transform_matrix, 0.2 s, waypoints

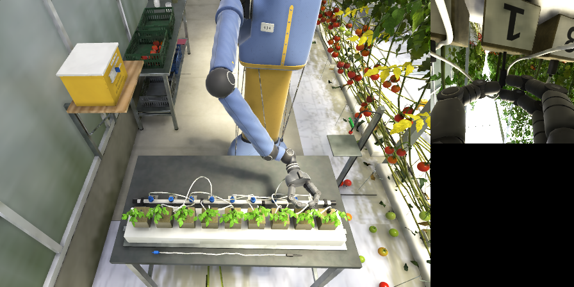R 933 189 993, 94 33 -8, -33 94 -8, 2, tips 0 -15 158, 15 15 160, -15 5 160. Base. Camera 1507 -84 2056, -63 -13 -77, -15 99 -4
matrix: -0.054 -0.334 0.941 0.933 -0.100 0.939 0.328 0.189 -0.993 -0.077 -0.084 0.993; gripper: 0.002; thumb: 0.000 -0.015 0.158; index: 0.015 0.015 0.160; middle: -0.015 0.005 0.160
base: 0.000 0.000 0.000

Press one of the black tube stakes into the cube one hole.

matrix: -0.042 -0.333 0.942 0.929 -0.096 0.940 0.327 0.185 -0.994 -0.077 -0.072 0.972; gripper: 0.000; thumb: 0.000 0.005 0.146; index: 0.015 -0.003 0.150; middle: -0.015 -0.011 0.150
